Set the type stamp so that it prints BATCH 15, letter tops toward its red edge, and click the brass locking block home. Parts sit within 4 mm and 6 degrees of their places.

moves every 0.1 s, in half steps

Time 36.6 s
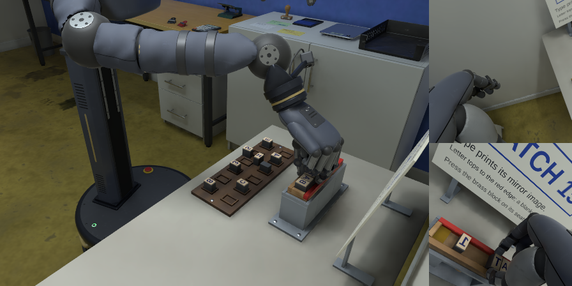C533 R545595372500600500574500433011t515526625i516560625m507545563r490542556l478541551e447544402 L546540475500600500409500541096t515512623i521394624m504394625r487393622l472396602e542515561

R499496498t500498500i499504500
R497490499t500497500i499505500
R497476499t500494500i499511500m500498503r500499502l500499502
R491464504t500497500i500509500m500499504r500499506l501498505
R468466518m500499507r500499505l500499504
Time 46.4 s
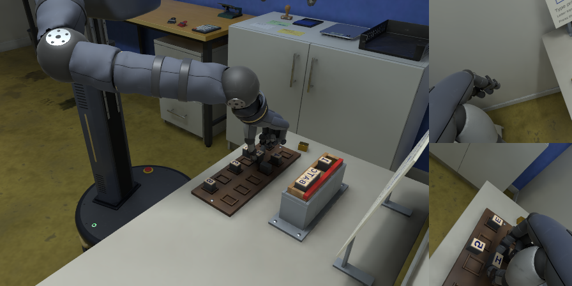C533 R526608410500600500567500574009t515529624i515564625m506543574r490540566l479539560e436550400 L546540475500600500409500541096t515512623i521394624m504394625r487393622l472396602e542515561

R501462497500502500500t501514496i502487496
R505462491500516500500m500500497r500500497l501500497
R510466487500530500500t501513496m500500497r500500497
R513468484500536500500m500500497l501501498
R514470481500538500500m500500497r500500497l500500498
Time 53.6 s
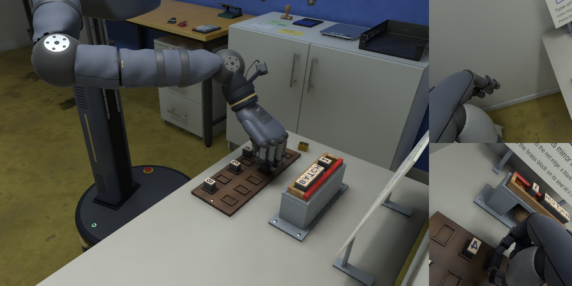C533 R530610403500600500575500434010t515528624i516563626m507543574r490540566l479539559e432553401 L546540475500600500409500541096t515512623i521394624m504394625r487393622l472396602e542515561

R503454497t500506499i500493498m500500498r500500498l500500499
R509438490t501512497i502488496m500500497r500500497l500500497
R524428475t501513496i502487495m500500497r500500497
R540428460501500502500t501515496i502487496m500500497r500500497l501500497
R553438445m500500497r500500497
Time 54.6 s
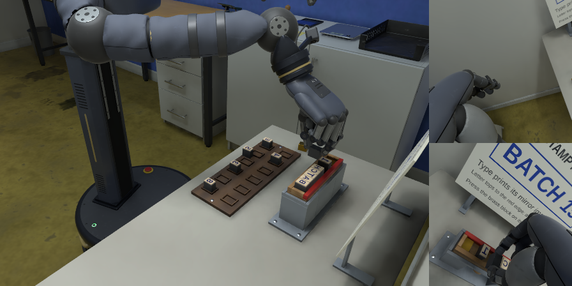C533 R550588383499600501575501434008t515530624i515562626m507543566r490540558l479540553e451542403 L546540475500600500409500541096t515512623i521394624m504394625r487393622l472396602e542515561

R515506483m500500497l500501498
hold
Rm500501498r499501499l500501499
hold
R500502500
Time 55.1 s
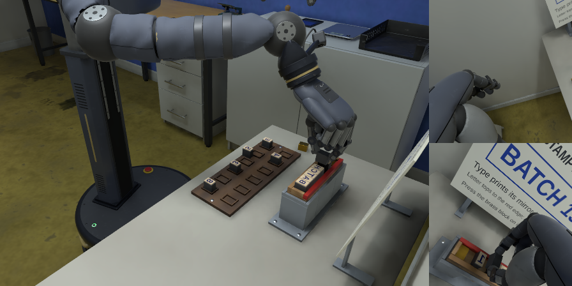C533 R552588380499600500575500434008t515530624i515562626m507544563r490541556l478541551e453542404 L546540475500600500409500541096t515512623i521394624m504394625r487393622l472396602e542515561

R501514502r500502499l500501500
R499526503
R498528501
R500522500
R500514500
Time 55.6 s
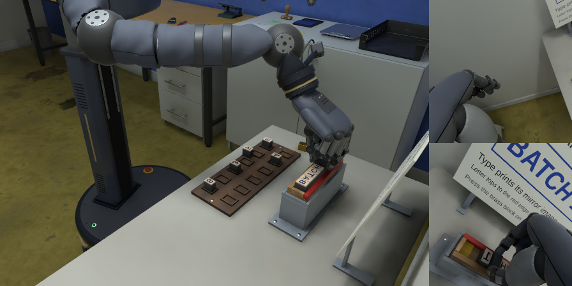C533 R552593380499600500575500434008t515530624i515562626m507544563r490543556l478542551e453544405 L546540475500600500409500541096t515512623i521394624m504394625r487393622l472396602e542515561

R498512501
hold
hold
R500504500500502500500
hold
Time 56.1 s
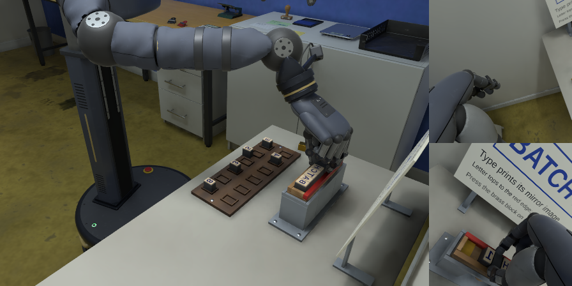C533 R552595380500600500575500433008t515530624i515562626m507544563r490543556l478542551e453544405 L546540475500600500409500541096t515512623i521394624m504394625r487393622l472396602e542515561

R500502500500500500500
Rt502510497i502490497
Rt500504499i500496499
R497502499t500499500i500501500
Rt500498500i500502500
Rt500497500i500503500
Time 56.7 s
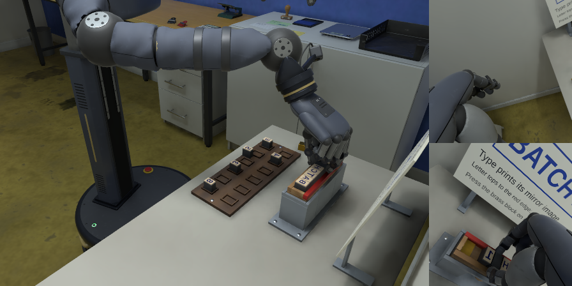C533 R552595380500600500575500433011t515528624i515563625m507544563r490543556l478542551e453544405 L546540475500600500409500541096t515512623i521394624m504394625r487393622l472396602e542515561

R499496498t500496500i500505500
R500490500t500494500i500511500m500500504r500498504l501498503
R499474503m500499506l500499503
R495464509i500504500m499500507r500498506l500499504
R477468529m499500506l500499502
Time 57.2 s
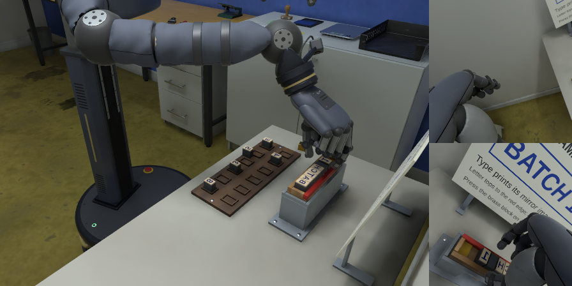C533 R551590381500600500575500433022t515521624i515573625m507544569r490541560l478541554e452543404 L546540475500600500409500541096t515512623i521394624m504394625r487393622l472396602e542515561

R457482553500498500500m500500505r500500504l500500502e453498476
R446500568500496500500m500500502r500501503l501498503
R441514572m500500502r500500502
R442526574501498502500r500500502l501499503
R444534573501498502500r500499501
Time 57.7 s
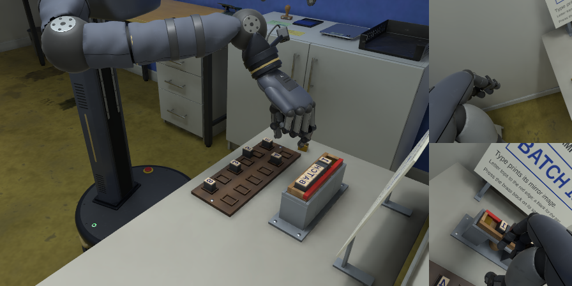C533 R539590396501600499576499435022t515521624i515573625m506544573r490541565l479538558e439546399 L546540475500600500409500541096t515512623i521394624m504394625r487393622l472396602e542515561

R443538571500496500500
R444538569
R448540563
R457544557503498501500e475514502
R470546538503496501500
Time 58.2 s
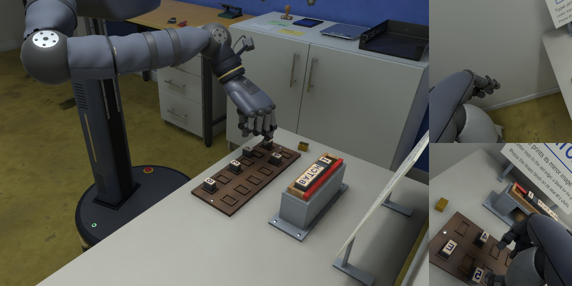C533 R523602415501600499577499437022t515521624i515573625m506544574r490540566l479539559e429551399 L546540475500600500409500541096t515512623i521394624m504394625r487393622l472396602e542515561

R485540517500496500500
R495524504
hold
hold
hold
R501510502t500505500i500495500
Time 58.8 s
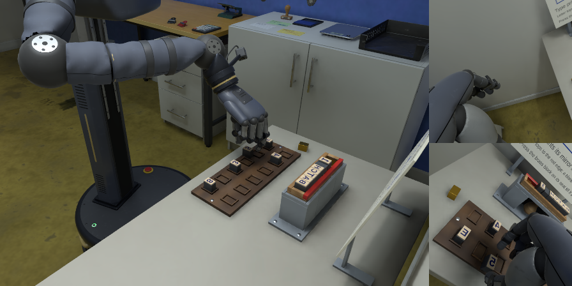C533 R521607417501600499578499438022t515521624i515573625m506544574r490540566l479539560e427553400 L546540475500600500409500541096t515512623i521394624m504394625r487393622l472396602e542515561

R501522502501498502500
R501520502i500495500
R500510500t500504500i500495500
R500504500t500504500i500495500
R500502500t500504500i500495500
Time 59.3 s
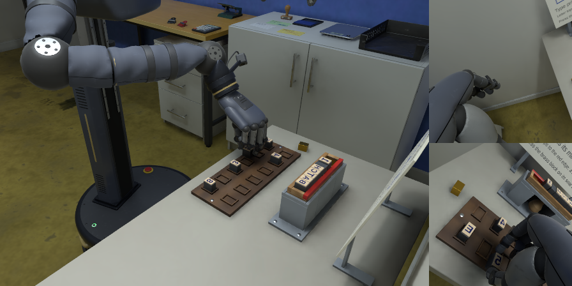C533 R521611418500600500579500439011t515528624i516565626m506544574r490540566l479539560e428554401 L546540475500600500409500541096t515512623i521394624m504394625r487393622l472396602e542515561

Rt500504500i500495500
R500498500t500501500i500498500
R500488500t500506499i501493498m500500499r500500499l500500499
R499472498t501511497i502488496m500500497r500500497l500500497
R506452493502502499500t501514495i502486495l501500497
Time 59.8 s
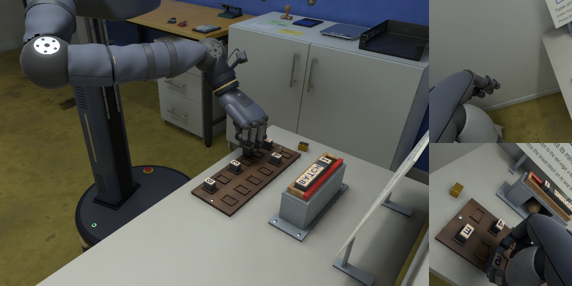C533 R522608417500600500579500439009t515529625i516562626m506544573r490540564l479539558e428553400 L546540475500600500409500541096t515512623i521394624m504394625r487393622l472396602e542515561

R514438488m500500497r500500497l501501497
R537436469500502500500t501516495i502486495m500500497r500500497l501501497
R557442450498504501500m500500497
R570452438500504500500m500500497r500500497l500500498e553476502
R574460434500504500500e559476506
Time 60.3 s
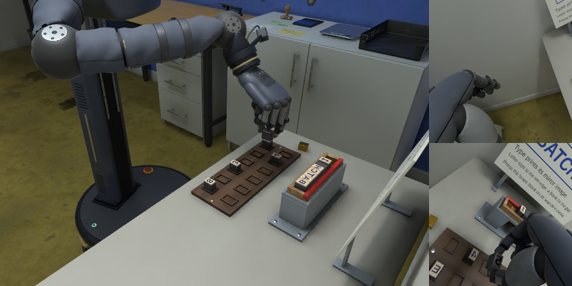C533 R533593408500600500577500436008t515530624i516561625m506544568r490540560l479540554e436547399 L546540475500600500409500541096t515512623i521394624m504394625r487393622l472396602e542515561

R576466432500504500500t502515496m500500497r500501497l500501498e561480511
R576472434e563482517
R572482438499504498500m500500497e563484521
R565494443r500501499l500501499e560486525
R551504455
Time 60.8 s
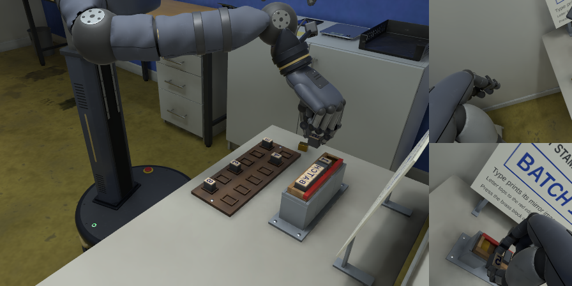C533 R552587391500600501575501434008t515530624i516561625m507544564r490541557l479541552e453542404 L546540475500600500409500541096t515512623i521394624m504394625r487393622l472396602e542515561

R534508468m500501499r499501499
R515506485
R505502496
Rr500501499
hold
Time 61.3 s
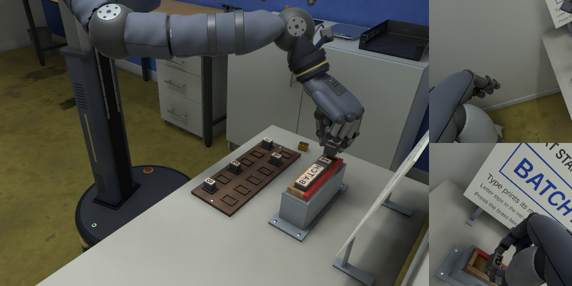C533 R557588386500600501575500434008t515530624i516561625m507545563r490542556l478542551e458542407 L546540475500600500409500541096t515512623i521394624m504394625r487393622l472396602e542515561

hold
hold
R499514498500506500500
R499528498500510500500
R500528500500508500500
R500516500
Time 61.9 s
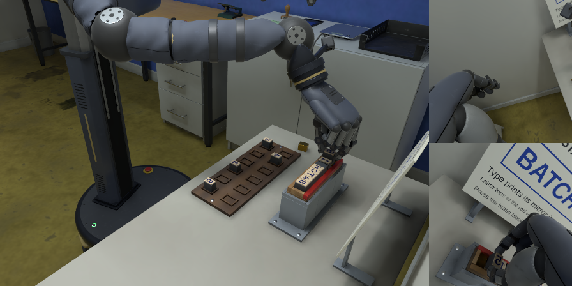C533 R557592386500600501572500430008t515530624i516561625m507545563r490543556l478542551e458543408 L546540475500600500409500541096t515512623i521394624m504394625r487393622l472396602e542515561

R497508497
R494504496
R496508495
R499510498
R500508500
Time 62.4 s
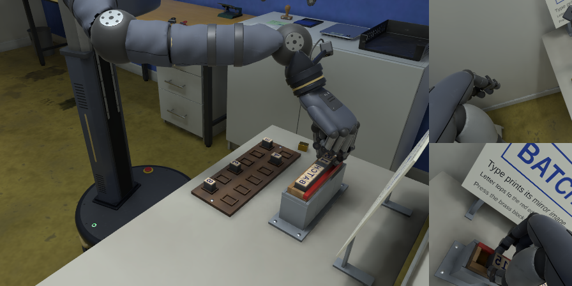C533 R556595385500600501572500430008t515530624i516561625m507545563r490543556l478542551e458544408 L546540475500600500409500541096t515512623i521394624m504394625r487393622l472396602e542515561

hold
hold
Rt501508498i501493498
Rt500499500i500499500
Rt500499500i500501500
R499500498t500498500i500503500
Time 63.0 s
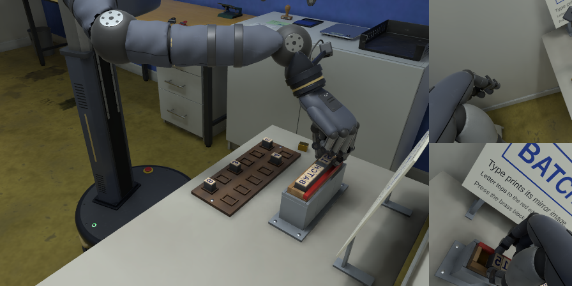C533 R556595385500600500572500430011t515528624i516562625m507545563r490543556l478542551e458545408 L546540475500600500409500541096t515512623i521394624m504394625r487393622l472396602e542515561

R499496498t500497500i500504500
R500488500t500493500i500510500m500500502r500499502l500499502
R500472506t500495500i499509500m500499507r500497503l501497503
R499462518500498500500i499505500m500498508r500498506l500498505
R499468550500492500500m500499507r500499504
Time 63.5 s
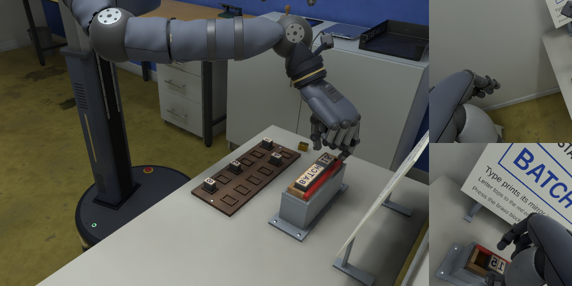C533 R556590387500600500572500430021t515522624i515572625m507544569r490540560l479539554e457543407 L546540475500600500409500541096t515512623i521394624m504394625r487393622l472396602e542515561

R502484582500488500500m500500504l500500502
R502502603498484501500r500500502l501500502e500510504
R502518608501484502500m500500502r500500502e504514509
R502536603501484502500r500500502l501500502e504524516
R501554595500484500500r500500502l500500502e504532520
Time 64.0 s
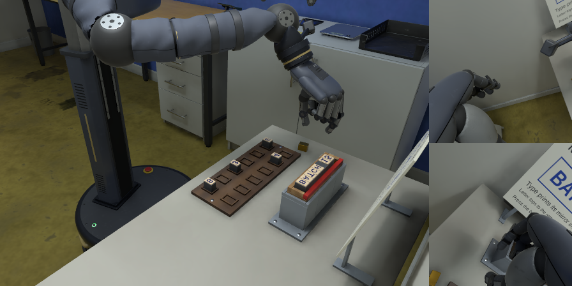C533 R556591410500600500580500439022t515521624i515572625m507543574r490540563l479539558e457547409 L546540475500600500409500541096t515512623i521394624m504394625r487393622l472396602e542515561

R502568582500484500500r500500502
R501574565500484500500
R500566541500482500500
R500552520500484500500
R500528504502490499500
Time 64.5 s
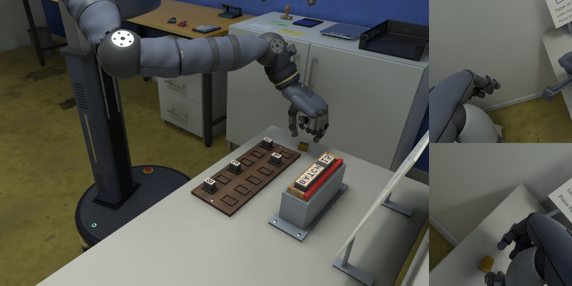C533 R556609427500600499589500454022t515521624i515572625m507543574r490540566l478539559e457555414 L546540475500600500409500541096t515512623i521394624m504394625r487393622l472396602e542515561

hold
R499500498500500500500
hold
R500502500t500504500i500496500
R500510500500504500500t500505500i500495500
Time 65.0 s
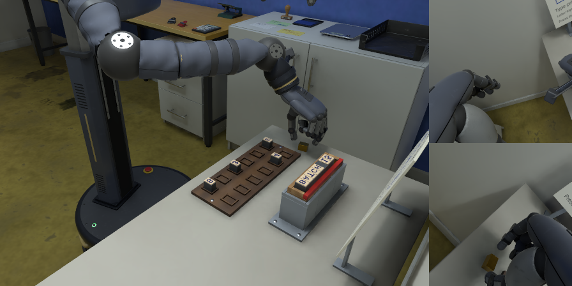C533 R556610427500600500589500455020t515522624i515571625m507543574r490540566l478539559e457555414 L546540475500600500409500541096t515512623i521394624m504394625r487393622l472396602e542515561

R498520501500508500500t500505500i500495500
R498520501500510500500t500504500i500495500
R501512502500510500500t500504500i500495500
Rt500504500i500495500
R500500500t500504500i501495500
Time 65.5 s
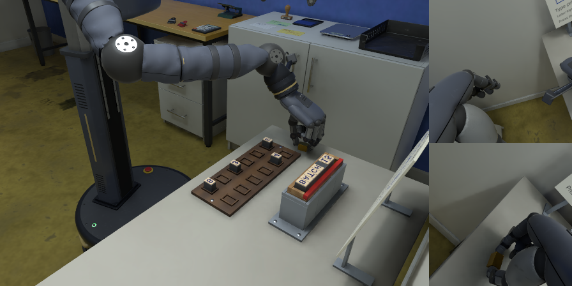C533 R556614427500600500586500449010t515529624i515564626m507543574r490540566l478539559e458557416 L546540475500600500409500541096t515512623i521394624m504394625r487393622l472396602e542515561

Rt500502499i500497499
Rt500507498i501493498m500500498r500500499l501500499
R500490500t501513496i502488496m500500497r500500497l501500497
R500474500t501514496i502487496m500500497
R500454496499504498500t501514496i502486495m500500497r500500497l501500497
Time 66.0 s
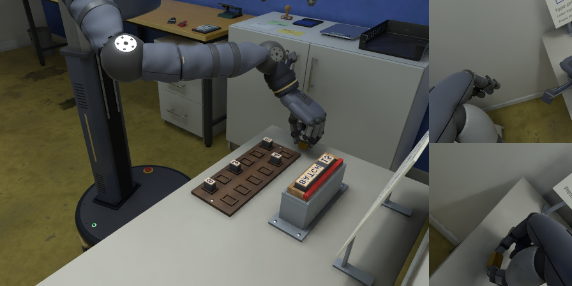C533 R556613427499600500586500449008t515530624i516562625m507543572r490540564l479539557e458557416 L546540475500600500409500541096t515512623i521394624m504394625r487393622l472396602e542515561

R502440488500508500500m500500497r500500497e505474485
R502430469500510500500m500500497l501501498e505466481
R503426449500510500500i502487496m500500497r500500497l500500498e502464478
R502434432500510500500e500466478
R504444422500510500500m500500497r500501497l500500498e500466480
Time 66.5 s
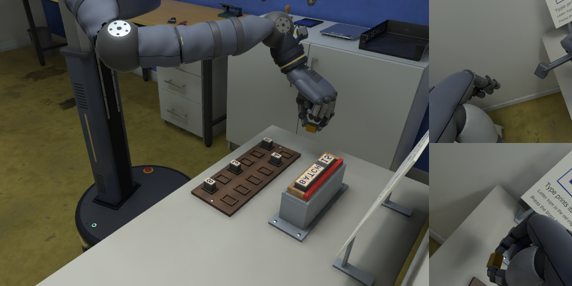C533 R557596419500600500582500442008t515530624i515562625m507544568r490540559l479539554e458549411 L546540475500600500409500541096t515512623i521394624m504394625r487393622l472396602e542515561

R505456413500512500500
R507468413500510500500m500500497l500501499
R505484413500510500500
R504496420500510500500m500501498r499501499l500501499
R503502440
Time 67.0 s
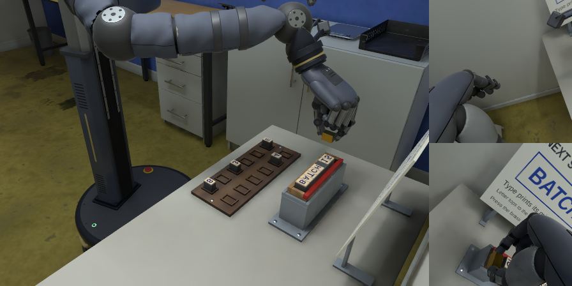C533 R559588394500600500575500434008t515530624i515562625m507544563r490541557l479540552e459543408 L546540475500600500409500541096t515512623i521394624m504394625r487393622l472396602e542515561

R503504460
R500504480t502514496r500502499l500501499
R500502494
hold
hold
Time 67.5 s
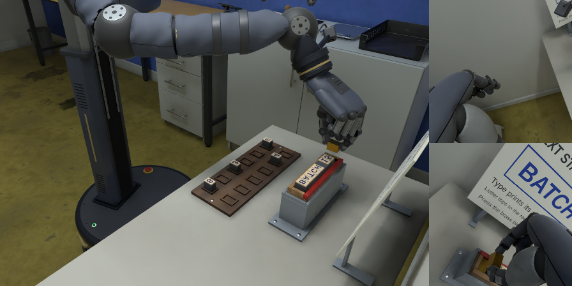C533 R559588388500600500575500434008t516530624i515562625m507545563r490543556l478542551e460542408 L546540475500600500409500541096t515512623i521394624m504394625r487393622l472396602e542515561

hold
R498514501
R498526501
R499528503
R501520502
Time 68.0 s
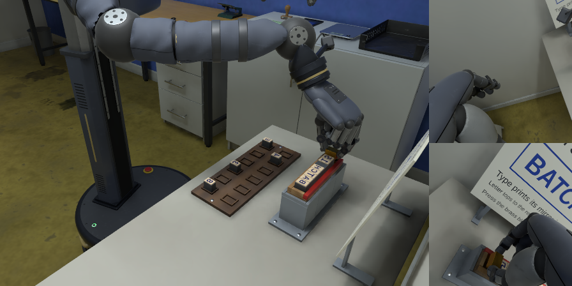C533 R559593389500600500575500434008t516530624i515562625m507545563r490543556l478542551e459544409 L546540475500600500409500541096t515512623i521394624m504394625r487393622l472396602e542515561

R500516500
R500512500
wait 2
R500502500
hold
Rt500511497i501490497
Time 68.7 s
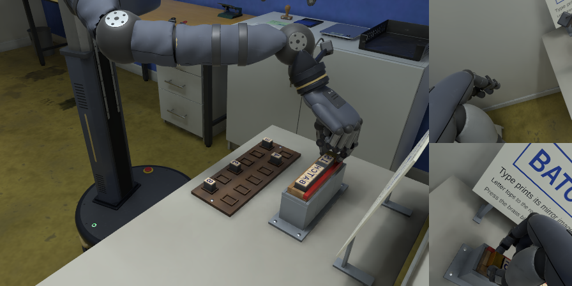C533 R559595389500600500575500434008t516530624i515562625m507545563r490543556l478542551e460545410 L546540475500600500409500541096t515512623i521394624m504394625r487393622l472396602e542515561

Rt500504499i500497499
R501502502t500499500i500501500
Rt500498500i500502500
Rt500497500i500503500
R500496500t500496500i500505500
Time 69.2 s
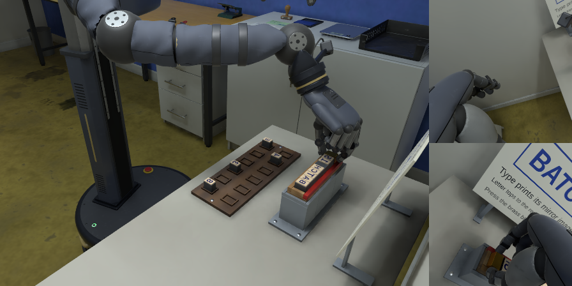C533 R559595389500600500575500434013t516527624i515564625m507545563r490543556l478542551e460545410 L546540475500600500409500541096t515512623i521394624m504394625r487393622l472396602e542515561

R500490500t500494500i500510500m500501503r500498504l500499504
R499480503m500498507r500499504l500499503
R494474507i500504500m499498508r500498506l501498505
R484480513m499499507r500500504l500500503
R475490519r500500504l500501503e475498482
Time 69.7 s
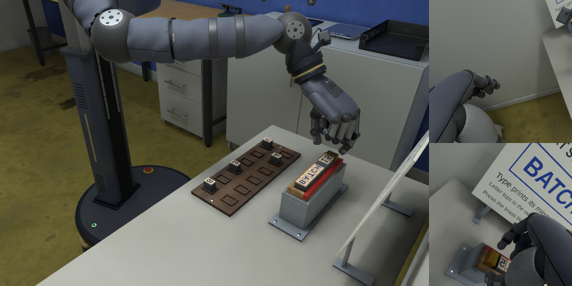C533 R557591391500600500575500434021t515521624i515573625m506543572r490541562l478540556e458544408 L546540475500600500409500541096t515512623i521394624m504394625r487393622l472396602e542515561

R475498519m500501503r500500502l500500502
R482500514r500500502
R490500508500500500500
Rr500499501l501500501
R500500500r500499501
Rl501500501
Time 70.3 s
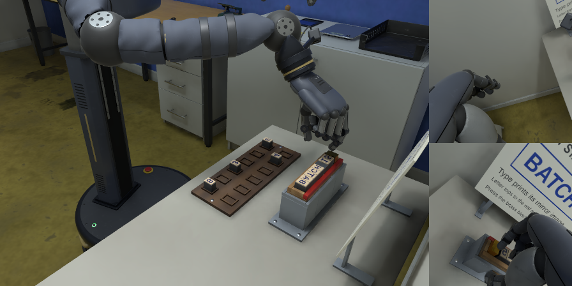C533 R554590393500600500575500433022t515521624i515573625m506544574r490541565l478540558e454544406 L546540475500600500409500541096t515512623i521394624m504394625r487393622l472396602e542515561

R500502500r500500501l500499501
R500508500
R502516499
R499524498
R497530499
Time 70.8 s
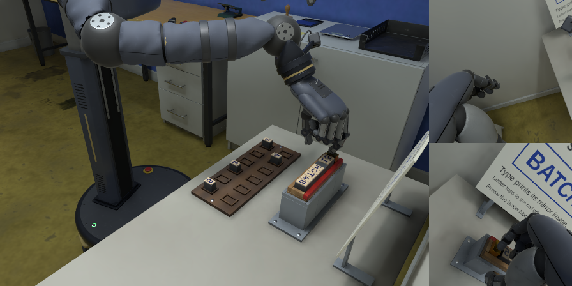C533 R554592393501600499575498434021t515521624i515572624m506544574r490540566l478539560e454545406 L546540475500600500409500541096t515512623i521394624m504394625r487393622l472396602e542515561

R495540498
R494550496i499501501
R495562498i500501502
R493570499i500502502
R491572504i500504503
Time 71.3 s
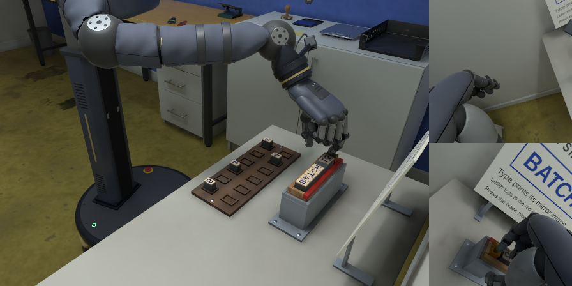C533 R554593393506600497574493434020t515521624i515569624m506544574r490540566l478539560e453547407 L545539476501600500409501541096t515512623i521394624m504394625r487393622l472396602e542515561

R490572506i500505503
R492572497i500505503
R493568488i500505503
R492554492i500506503
R492536501i500509503
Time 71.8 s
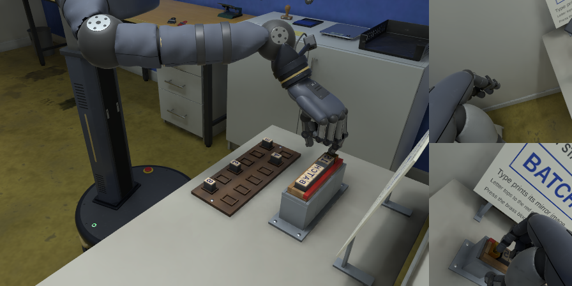C533 R554593393506600497575494434020t515521624i515569625m506544574r490540566l478539560e453547406 L545539476500600500409501541096t515512623i521394624m504394625r487393622l472396602e542515561

R495514504
R497492503i500509501
R497476503e507480495
R494462507i500503500e500476489
R473456524i500496499
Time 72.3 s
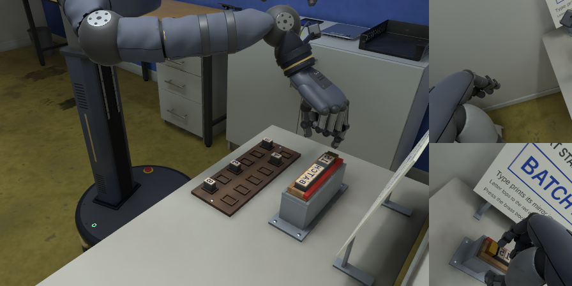C533 R553587394500600500575499433024t515521624i515578627m506544574r490540566l478539560e453544405 L546540475500600500409500541096t515512623i521394624m504394625r487393622l472396602e542515561

R456462540i500495499
R450472542i500496499
R455484538
R473492524
R491498510
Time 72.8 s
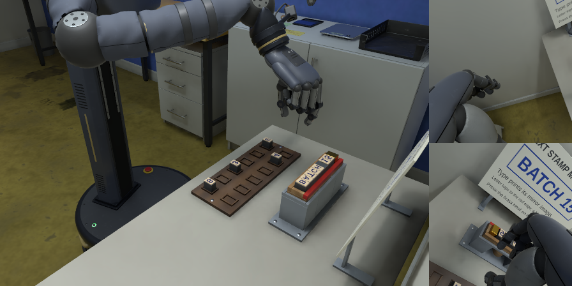C533 R542581403500600499575499433022t515521624i515573626m506544574r490540566l478539560e445543401 L546540475500600500409500541096t515512623i521394624m504394625r487393622l472396602e542515561

hold
hold
R481490497t500495500i500504500
R458480494t500487500i500513500
R439472489t500479500i500520500
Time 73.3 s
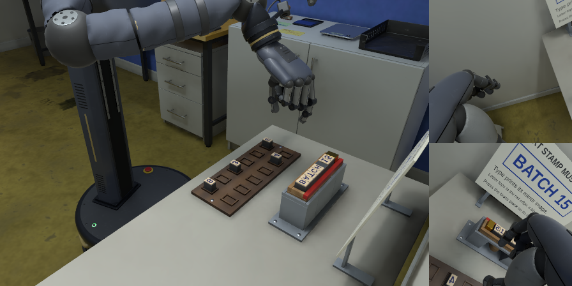C533 R537579402500600500575499433035t515513624i515582626m506544574r490540566l478539560e442542399 L546540475500600500409500541096t515512623i521394624m504394625r487393622l472396602e542515561

R427466487t500475500i500520500
R425464486t500479499i500520498
R426464488
R428466489e431468481
R433468489e435464484
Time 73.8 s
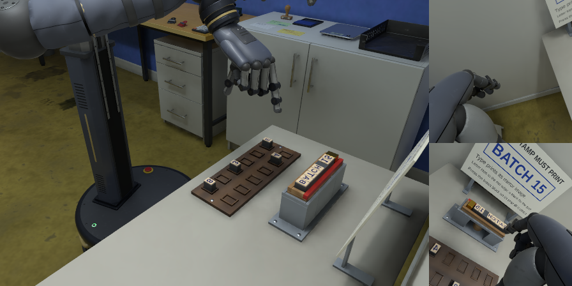C533 R517569398500600499575499433072t515488623i515606624m506544574r490540566l478539560e423536393 L546540475500600500409500541096t515512623i521394624m504394625r487393622l472396602e542515561

R443472489
R458480492
R479490496
hold
R500500500
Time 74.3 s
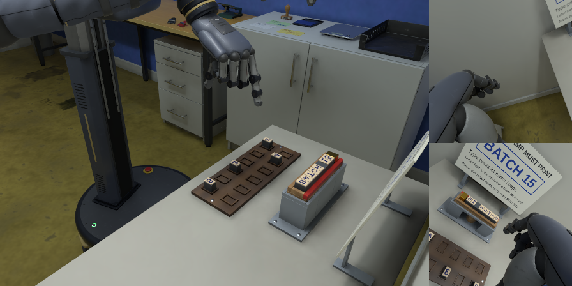C533 R510566397500600500575499433072t515488623i515606624m506544574r490540566l478539560e414531391 L546540475500600500409500541096t515512623i521394624m504394625r487393622l472396602e542515561

hold
hold
hold
R501500502
hold
hold
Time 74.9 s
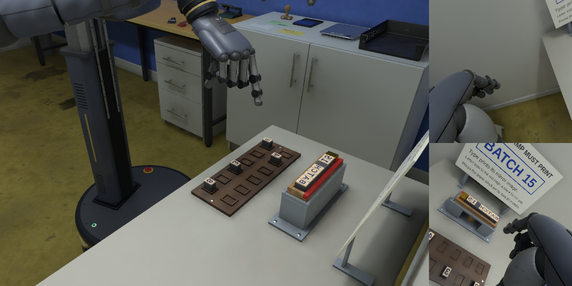C533 R510566397500600500575500433072t515488623i515606624m506544574r490540566l478539560e414531391 L546540475500600500409500541096t515512623i521394624m504394625r487393622l472396602e542515561

hold
hold
hold
hold
hold
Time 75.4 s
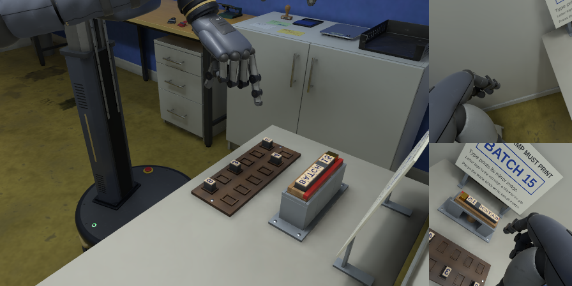C533 R510566397500600500575500433072t515488623i515606624m506544574r490540566l478539560e414531391 L546540475500600500409500541096t515512623i521394624m504394625r487393622l472396602e542515561

hold
hold
hold
hold
hold
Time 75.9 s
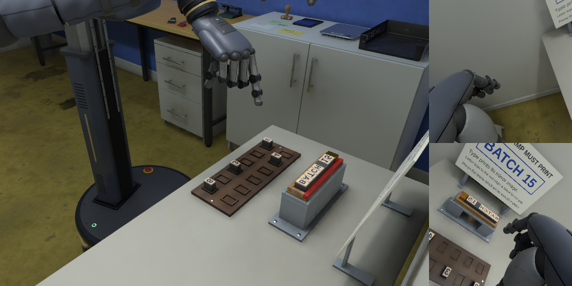C533 R510566397500600500575500434072t515488623i515606624m506544574r490540566l478539560e414531391 L546540475500600500409500541096t515512623i521394624m504394625r487393622l472396602e542515561

done
